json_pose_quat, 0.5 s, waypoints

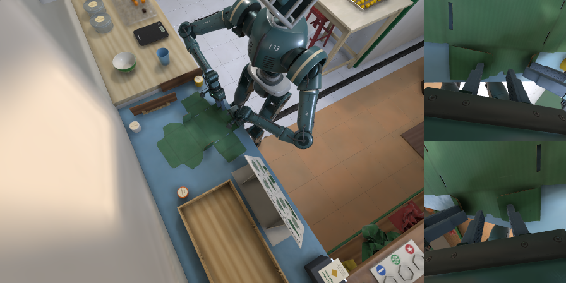R 324 -37 47, 0 45 -90, -4 -89 -44, 42. L 326 59 48, -2 -46 -89, -4 -89 46, 42. Base. Camera 777 457 1129, -23 -30 -93, -79 62 0
{"right": {"position": [0.324, -0.037, 0.047], "rotation": [0.229, -0.973, 0.018, 0.004], "gripper": 0.042}, "left": {"position": [0.326, 0.059, 0.048], "rotation": [0.234, 0.972, -0.023, -0.006], "gripper": 0.042}, "base": [0.000, 0.000, 0.000]}

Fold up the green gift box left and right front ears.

{"right": {"position": [0.324, -0.038, 0.042], "rotation": [0.237, -0.971, 0.018, 0.001], "gripper": 0.040}, "left": {"position": [0.327, 0.061, 0.044], "rotation": [0.243, 0.970, -0.023, -0.004], "gripper": 0.040}}
